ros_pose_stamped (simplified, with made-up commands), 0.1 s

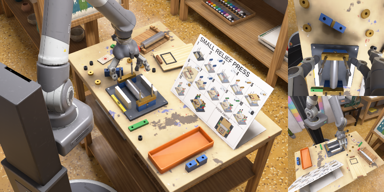R 503 28 93, 2 -1 -100, 92 -38 2, 91, tips 0 -60 176, 30 99 175, 0 54 178, -30 94 176. Base. Camera -557 -835 1305, 57 41 -71, 58 -81 0
pose: {position: {x: 0.5033, y: 0.0279, z: 0.0928}, orientation: {x: 0.832, y: 0.555, z: 0.004, w: 0.007}}
gripper: {position: 0.0906}
thumb: {thumb_x: 0.0000, thumb_y: -0.0603, thumb_z: 0.1763}
index: {index_x: 0.0303, index_y: 0.0988, index_z: 0.1752}
middle: {middle_x: 0.0000, middle_y: 0.0535, middle_z: 0.1782}
ring: {ring_x: -0.0303, ring_y: 0.0944, ring_z: 0.1761}
base: {forward: 0.0000, left: 0.0000, turn_left: 0.000}

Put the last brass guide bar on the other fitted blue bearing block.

pose: {position: {x: 0.5076, y: 0.0273, z: 0.1397}, orientation: {x: 0.832, y: 0.555, z: 0.003, w: 0.007}}
gripper: {position: 0.1024}
thumb: {thumb_x: 0.0000, thumb_y: -0.0663, thumb_z: 0.1763}
index: {index_x: 0.0303, index_y: 0.1108, index_z: 0.1672}
middle: {middle_x: 0.0000, middle_y: 0.0645, middle_z: 0.1782}
ring: {ring_x: -0.0303, ring_y: 0.1084, ring_z: 0.1691}
